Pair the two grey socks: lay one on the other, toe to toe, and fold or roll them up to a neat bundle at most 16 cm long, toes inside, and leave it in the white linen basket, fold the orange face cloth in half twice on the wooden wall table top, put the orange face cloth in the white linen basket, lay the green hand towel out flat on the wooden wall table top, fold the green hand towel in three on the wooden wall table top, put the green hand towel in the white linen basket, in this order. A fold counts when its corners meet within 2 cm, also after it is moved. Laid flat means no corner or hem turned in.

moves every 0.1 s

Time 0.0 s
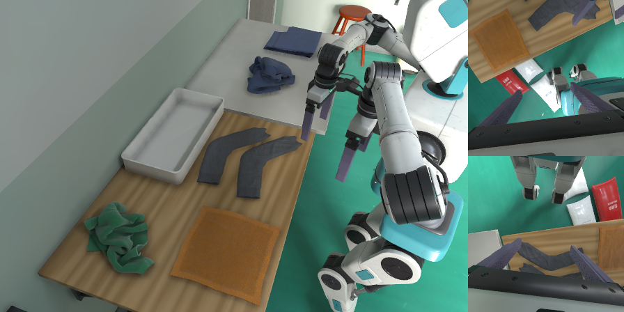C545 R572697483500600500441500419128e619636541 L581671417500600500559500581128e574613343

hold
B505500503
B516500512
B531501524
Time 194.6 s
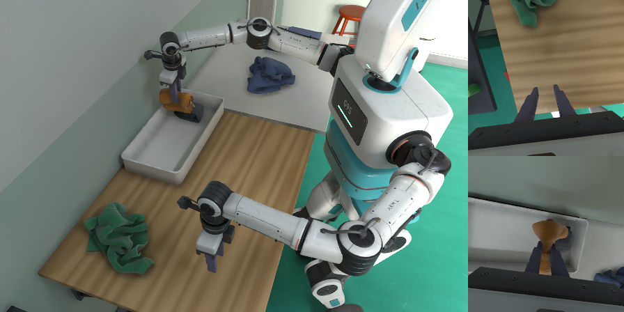C545 R449713543499598521532481593019e524642542 L493722373500600500533500594040e562655344

R500511499503500499500
R499523498505500499500
R499535497508500500500
R498541495508500501500
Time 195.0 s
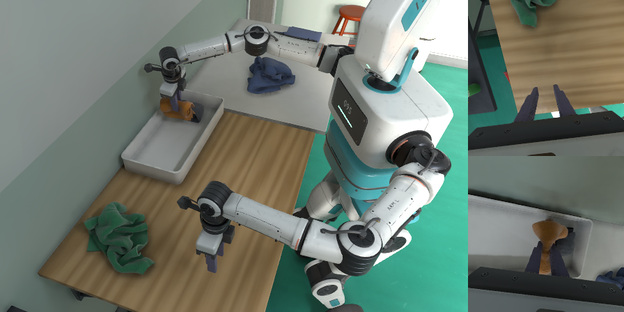C545 R449725542499596529532473591019e522647538 L493722373500600500533500594040e562655344

R496540488505500502500
R493536482501500504500
R491530476497499505500
R490524472492499505500
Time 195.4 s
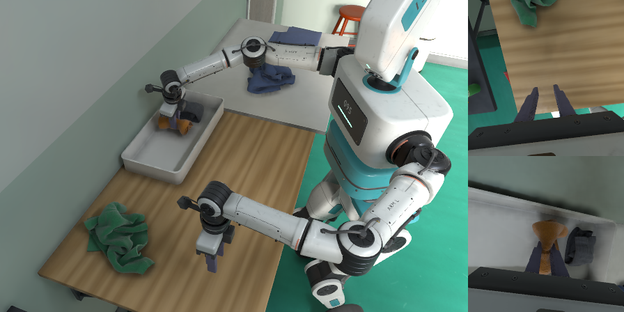C545 R446740533494596528532476591019e520655533 L493722373500600500533500594040e562655344

R490520472488499505500
R491517474485499505500
R492514478486499505500
R492512481489499505520
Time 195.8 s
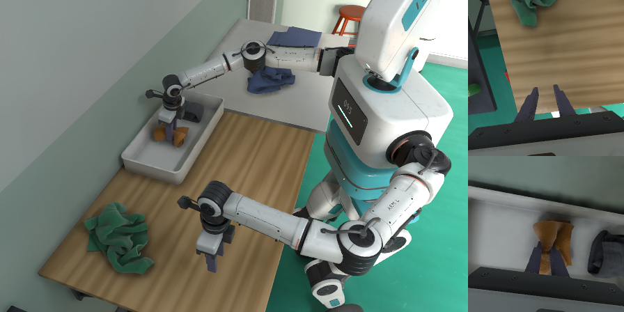C545 R442746523487599509533495594019e521659534 L493721373500600500533500594040e562655344

R495509485494499504500
R497508489498499502538
R498506492
R498504492500500501520
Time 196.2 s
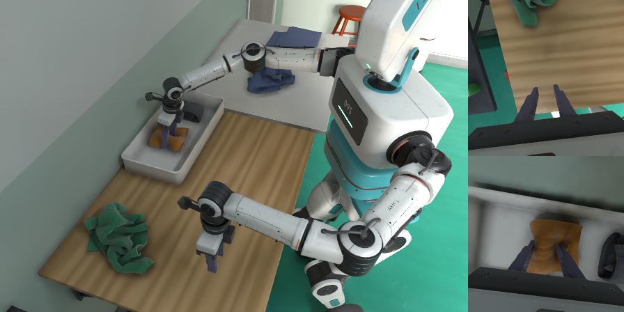C545 R440747517483598506532499595067e521660534 L493722373500600500533500594040e562655344

R497505490499500502500
R497505491500500502519
R497504489
R498505492500500501500
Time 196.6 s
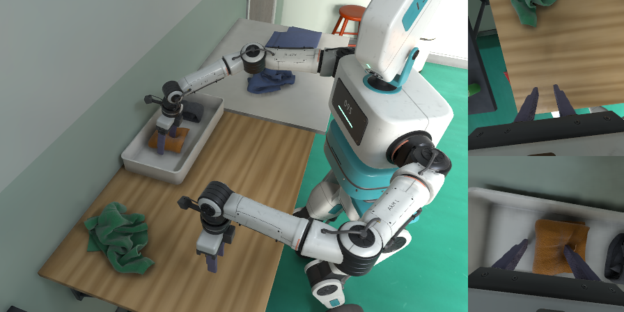C545 R439747513481598507532499595095e520660531 L493722373500600500533500594040e562655344

R498504492
R499503494499499501500
R500495496
R500484499499500499500
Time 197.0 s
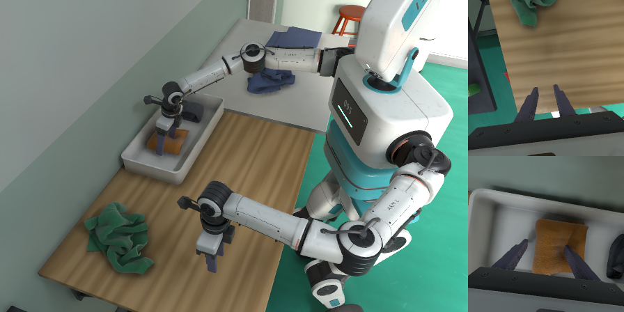C545 R439745511480598507531499595095e520659531 L493722373500600500533500594040e562655344

R502472501
R503463503499500499500
R506460506499500499500
R507461507
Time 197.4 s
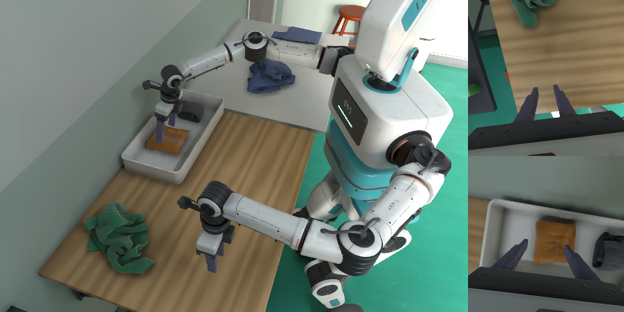C545 R440729513481598506531500595095e521651536 L493722373500600500533500594040e562655344

R506467506e505478511
R504475504
R503487502
R501496501
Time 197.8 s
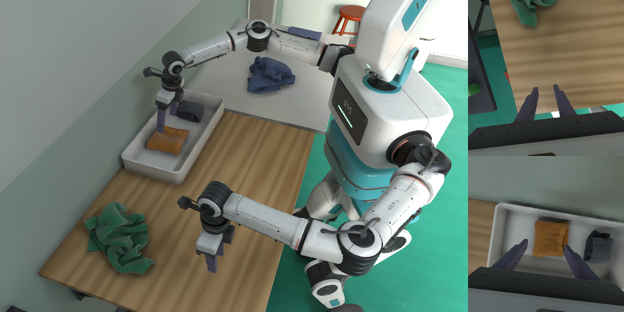C545 R442720515482598506532500595095e523644539 L493722373500600500533500594040e562655344

hold
hold
R501503502500494499495
R502506504501486498485
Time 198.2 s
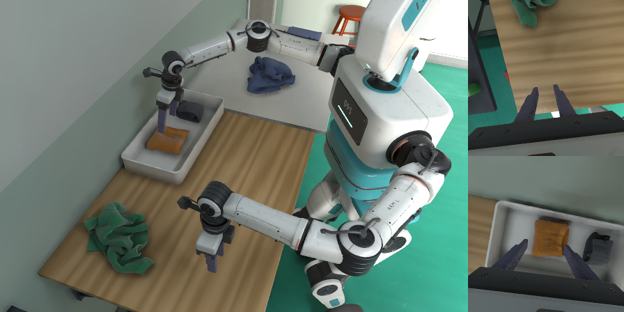C545 R442721515482598505525499597095e523644540 L493722373500600500533500594040e562655344

R503510506501479497500
R504512507500473497475
R504512508500471497500
R504512508500470498491
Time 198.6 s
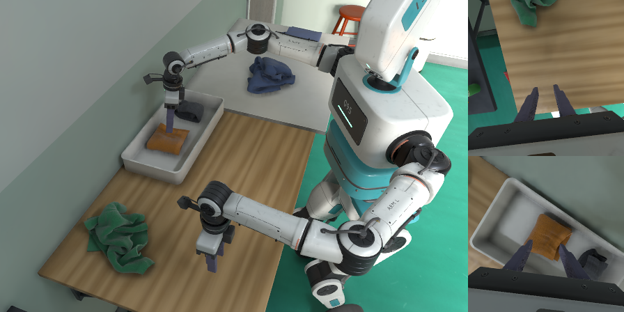C545 R444726518486599499485498599062e524648543 L493722373500600500533500594040e562655344

R504512508500470498500
R504512508500470499490
R504512508500469499500
R505513508499469499490
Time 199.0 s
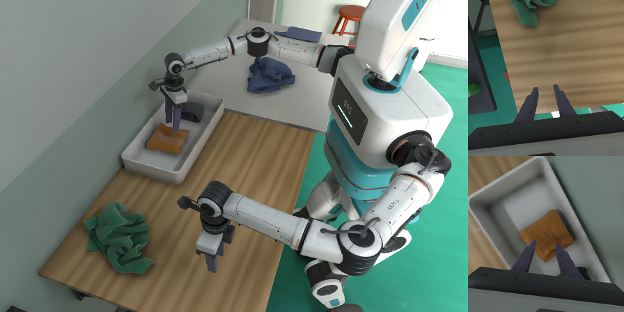C545 R446731522489599493441499581042e524652546 L493722373500600500533500594040e562655344

R505512508499470500500
R504511508499472501495
R503509506499477501500
R502507505499483500500
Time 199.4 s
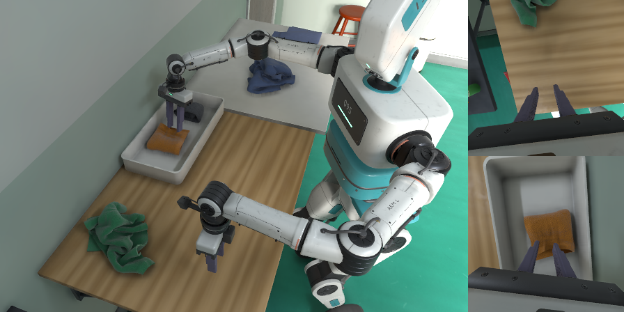C545 R447736525492599488415500553036e525656548 L493722373500600500533500594040e562655344

R501504503499491500500
R501502500500497500500
hold
hold
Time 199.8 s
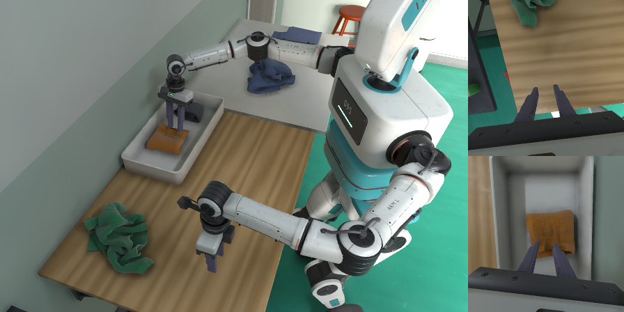C545 R448737525493599487412500548036e525657548 L493722373500600500533500594040e562655344

R501506501500500500497
R502513502500500500496
R502517503
R501518502
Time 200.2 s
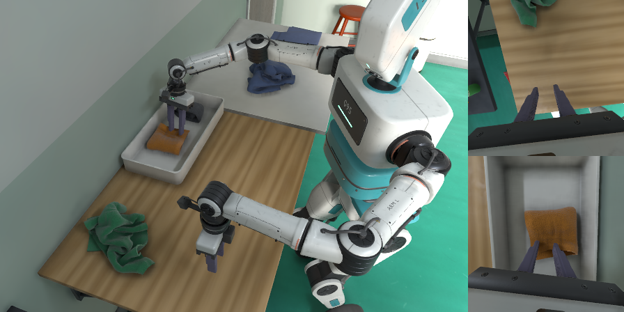C545 R448742526493599487412500548036e525659548 L493722373500600500533500594040e562655344

R501518501
R500515500
R500509500500500500490
R501505500500500500490
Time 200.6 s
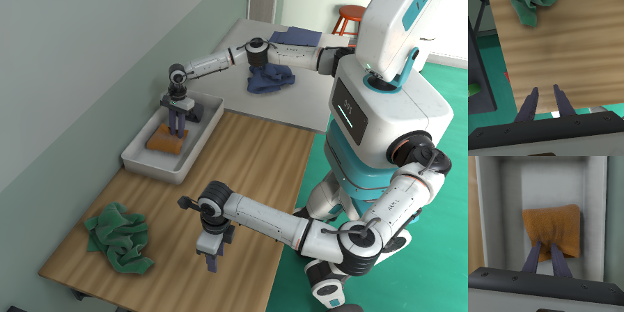C545 R448747526493599487413500548023e525662547 L493721373500600500533500594040e562655344

hold
R500504500500500500490
R500504500500500500490
R500504500500500500493
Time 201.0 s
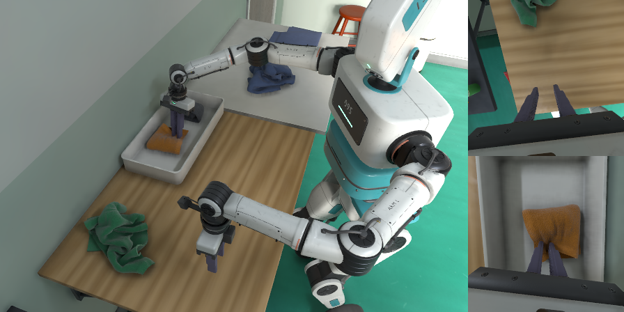C545 R448747526492599487413500548008e525662547 L493722373500600500533500594040e562655344

R501504500500500499493
R501504501
hold
hold
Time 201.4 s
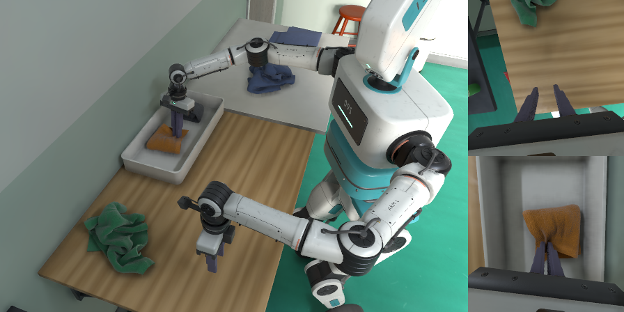C545 R448747526493599486413500549007e525662547 L493722373500600500533500594040e562655344

R501499503
R502495506501500500500
R504496509
R504498510500500500495
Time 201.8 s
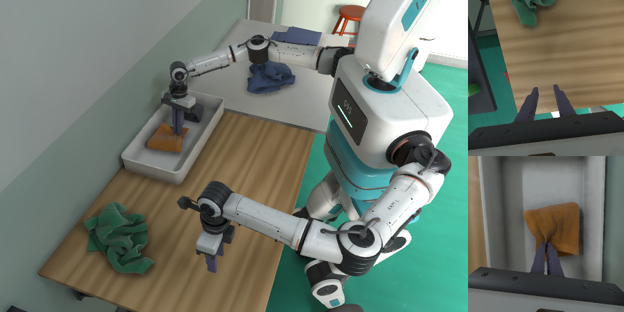C545 R449745529493599487413500549006e526661550 L493722373500600500533500594040e562655344

R503503508
R502508505500500500509
R500507503
R499505502500500500519
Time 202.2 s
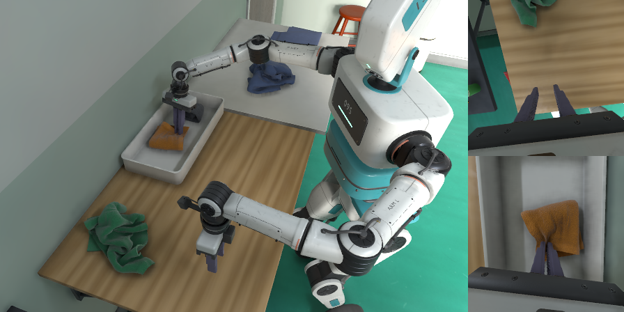C545 R450747531492599487413500549015e527662551 L493721373500600500533500594040e562655344

R499504502
R500503501500500499509
hold
R500504500
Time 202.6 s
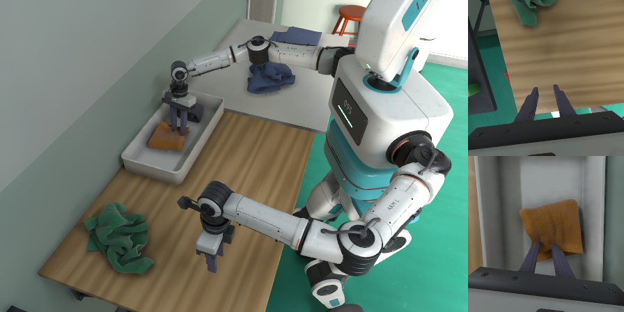C545 R449747531493599487413500549033e527662550 L493722373500600500533500594040e562655344

hold
R500501500
R500493500
R500484499
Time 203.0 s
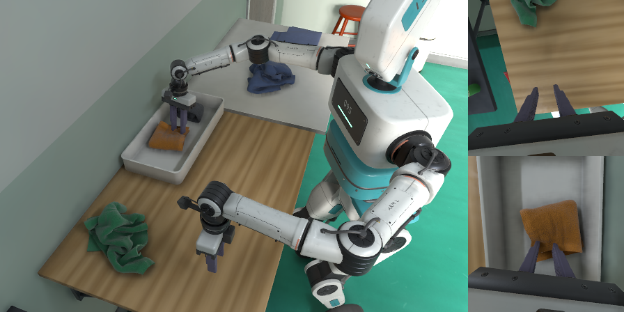C545 R449745531493599487413500549033e526661550 L493722373500600500533500594040e562655344

R501475496e503481506
R503469492e503480508
R504466490e505481507
R505466489
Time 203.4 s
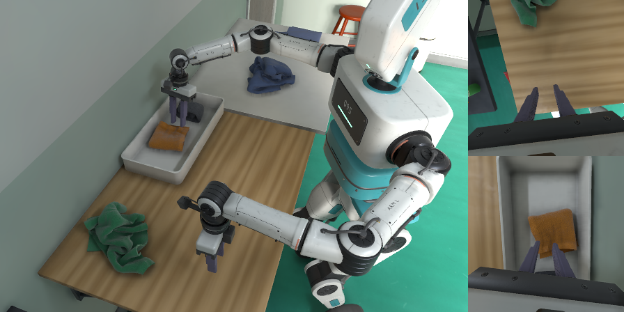C545 R451731528493599487413500549033e528654553 L493722373500600500533500594040e562655344

R504471490
R503478492
R502488496
hold
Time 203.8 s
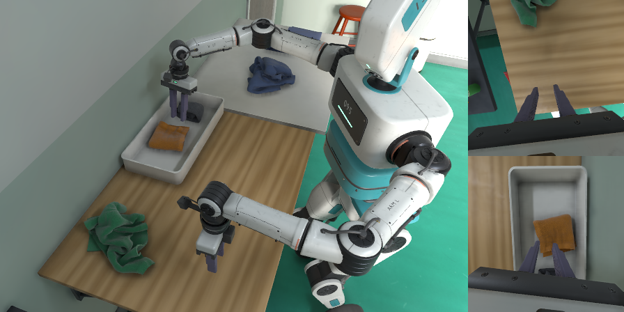C545 R452723525493599487413500549033e529649554 L493722373500600500533500594040e562655344

R500500500500500500500
hold
hold
R501504502500506499500
R501508505499514497496
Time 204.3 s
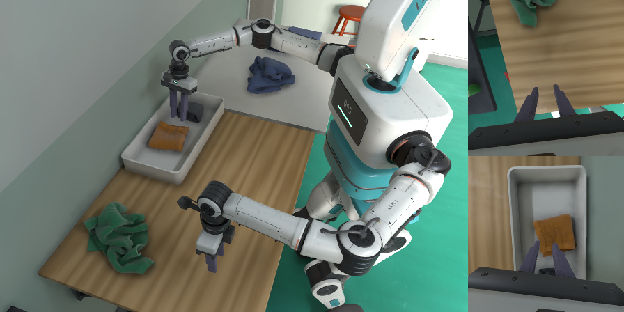C545 R452723525493599487414500552033e529649554 L493722373500600500533500594040e562655344

R502512508499521496500
R503514509498526495493
R503515509498528495500
R502515510499529495497
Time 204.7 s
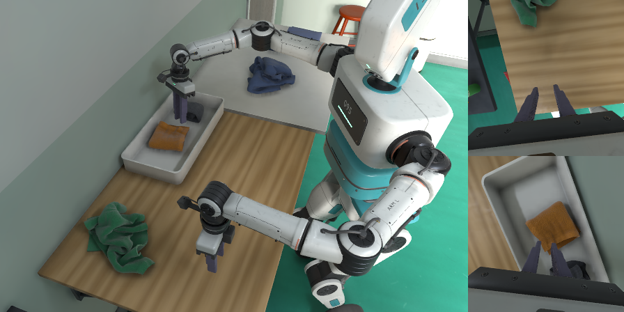C545 R453729529495599487440508579026e529651555 L493722373500600500533500594040e562655344

R503515510499529495500
R503515509499529495500
R503515510499529495500
R503514509499527495496
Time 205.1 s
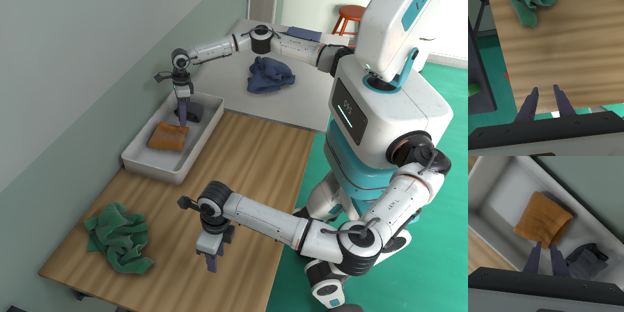C545 R454736533498599487481512597024e529654555 L493722373500600500533500594040e562655344

R502511508500522496500
R501509505500516497500
R500505503500509498500
R500501501
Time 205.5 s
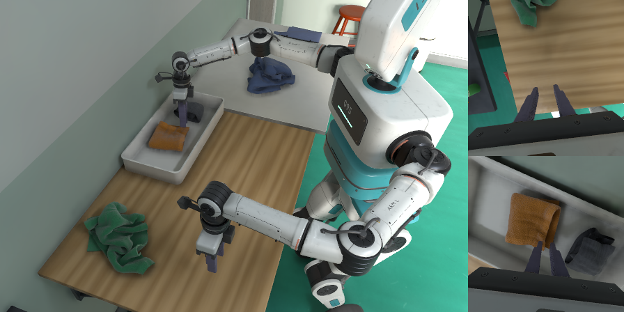C545 R455740536499599487507513599020e528656554 L493722373500600500533500594040e562655344

hold
hold
R500508500499500501500
R500517500498500501500
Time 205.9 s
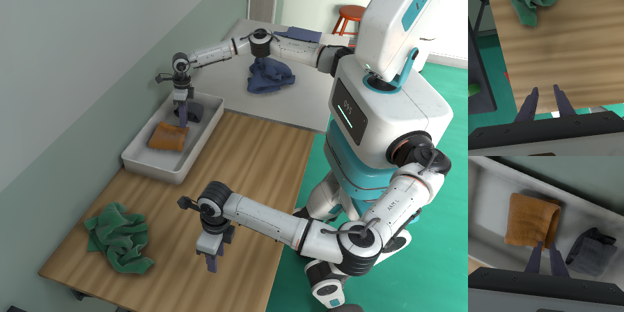C545 R455742536499599486507514599020e528657554 L493722373500600500533500594040e562655344

R500521501498500500500
R500519500498500500493
R500512500497500500500
R500505502497500500490
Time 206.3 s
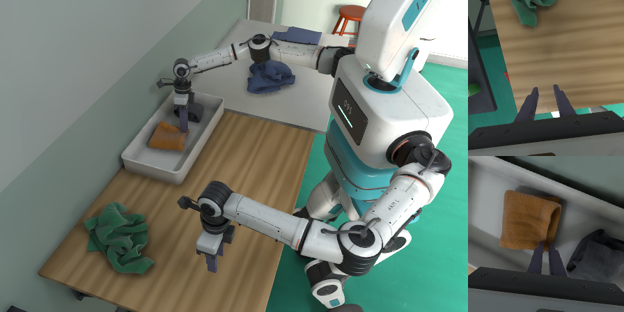C545 R455748536499598482507518598010e528662553 L493721373500600500533500594040e562655344

R501504504497499500494
R501504505496500500500
R501505505497500500500
R501505504499500500500
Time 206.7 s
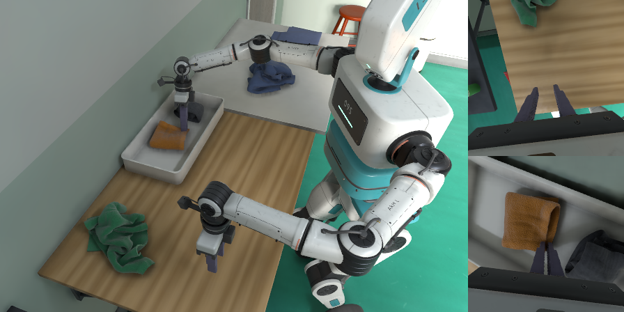C545 R455748537498597476506524597007e528663554 L493722373500600500533500594040e562655344

hold
R501505503
hold
hold
R502496503501500499505
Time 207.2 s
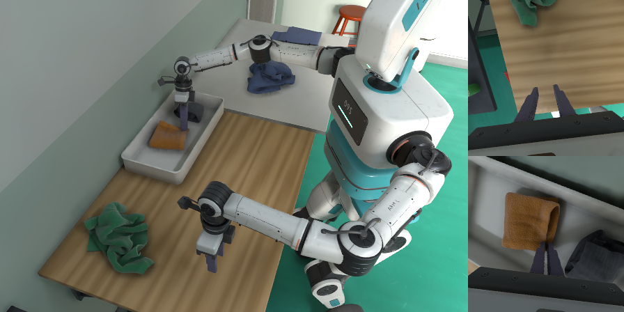C545 R455747537498597476507524597007e529663554 L493722373500600500533500594040e562655344

R502486503501500499517
R501477501502500500500
R501469498504500500533
R502464495509500499500e500472499
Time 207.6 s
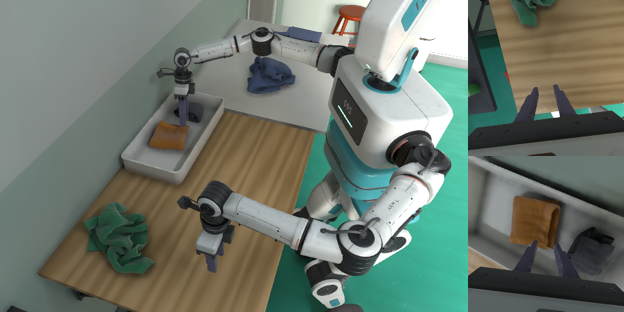C545 R455736537498598481507519598046e530657557 L493721373500600500533500594040e562655344

R503463494514500498516
R503466494514500498500
R503473495511500499500
R502486497506500499500
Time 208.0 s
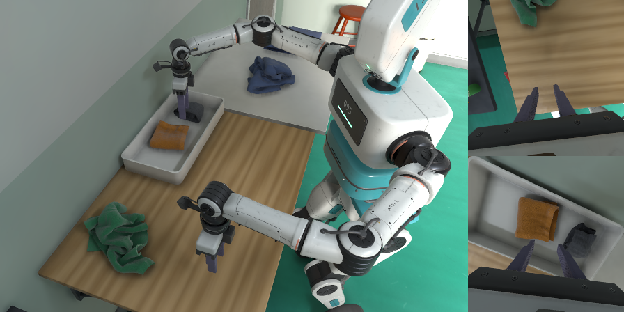C545 R456723534499600500507500600060e529646554 L493722373500600500533500594040e562655344

hold
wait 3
R500500499
hold
hold
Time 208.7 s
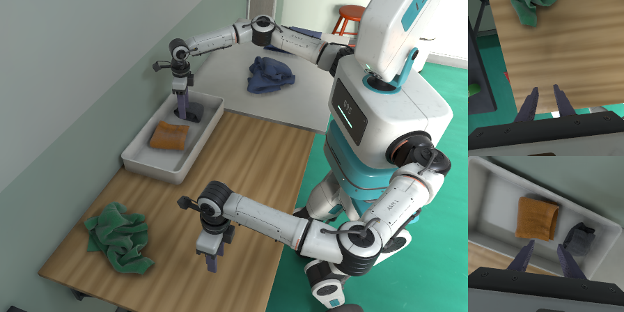C545 R457723534500600500507500600060e529645553 L493722373500600500533500594040e562655344

hold
R499512502496500501487
R498524505491500501469
R497532508488500501500
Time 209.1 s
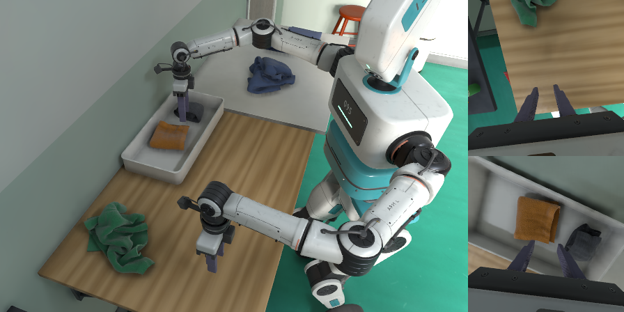C545 R456730536500600491507509599049e529649555 L493722373500600500533500594040e562655344

R496535507487500501464
R497534505490500501500
R497530503494500501500
R499526501
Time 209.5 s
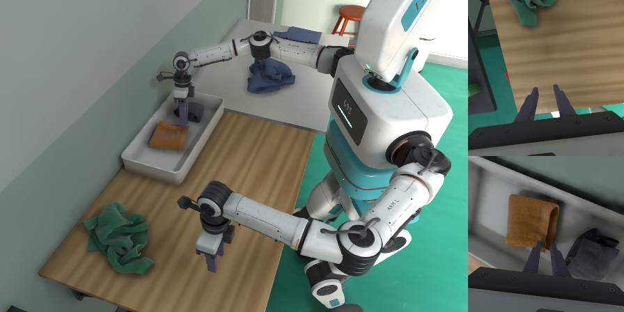C545 R455744538499598478507522597024e529660555 L493722373500600500533500594040e562655344

R500522500500500501493
R500514502499500502500
R500506503497500502493
R501505505496501501500
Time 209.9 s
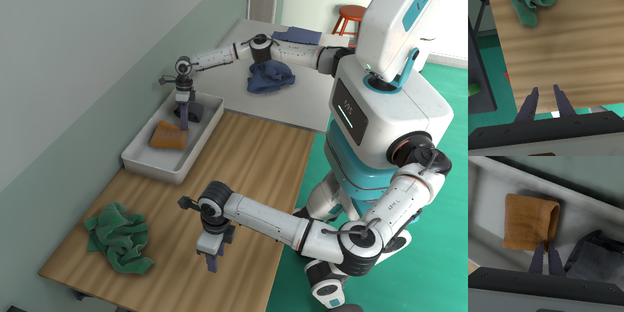C545 R455748538496597474506526596012e529663555 L493721373500600500533500594040e562655344

R501505505495501501496
R501505506495500502500
R501506506495500503500
R501506505497500502500
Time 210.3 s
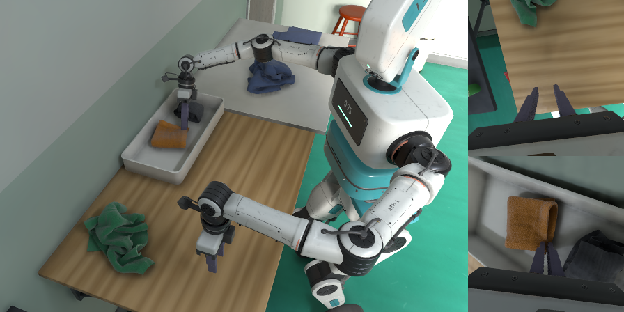C545 R455748539492594466505534594008e532665559 L493722373500600500533500594040e562655344

R502505504499500500500
hold
hold
hold
R502500503501500499505
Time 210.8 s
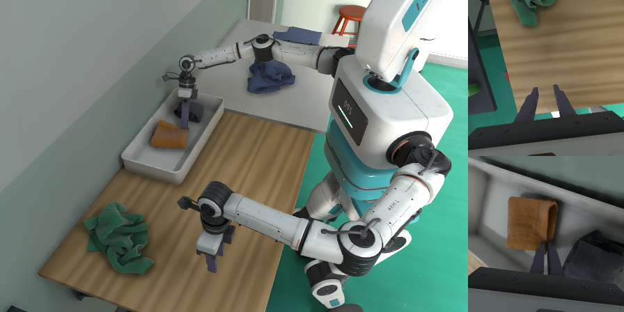C545 R455748539492593465505536593008e532665559 L493722373500600500533500594040e562655344

R502494503501500499509
R501492502
R500489500501500499507
R500483500501500498500
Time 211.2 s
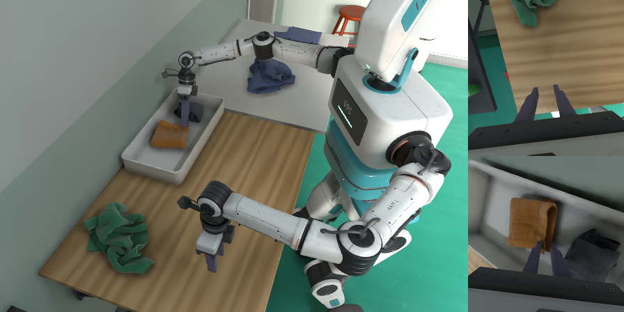C545 R455744540493594466506534594024e533663561 L493722373500600500533500594040e562655344

R500477499502500497513
R501474498507500496500
R502473495512499496513
R503474494515499497500
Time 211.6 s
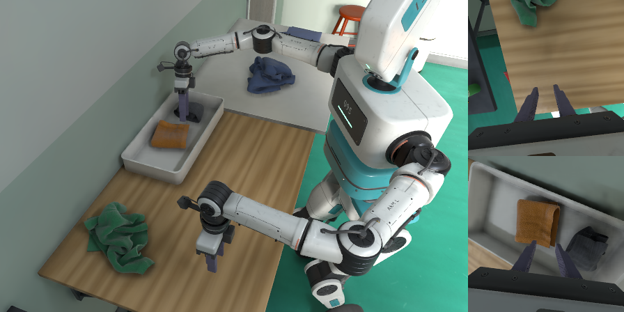C545 R455732539498598478506522597050e531656559 L493722373500600500533500594040e562655344

R503476495516500498510
R502478496515500498500e496477489
R502482496513500499500
R501489498508500499500
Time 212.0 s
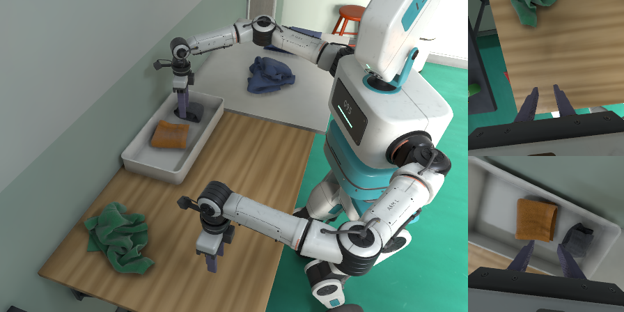C545 R456723537499600500506501600060e529646555 L493722373500600500533500594040e562655344

hold
hold
hold
R504500496500493500500 L502500498500492500500
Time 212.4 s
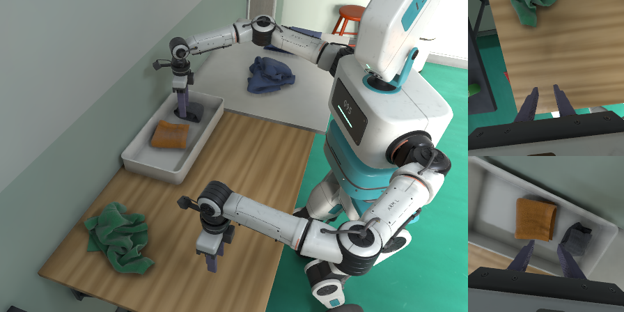C545 R457723537500600500505500600060e529646554 L493722373500600500531500595040e562655344

R508500492500485500497 L504500496500484500500
R513499490499478500500 L507499494500477500500
R516498488499472500500 L508499492500471500500
R517498486500469500500 L508499492500468500500
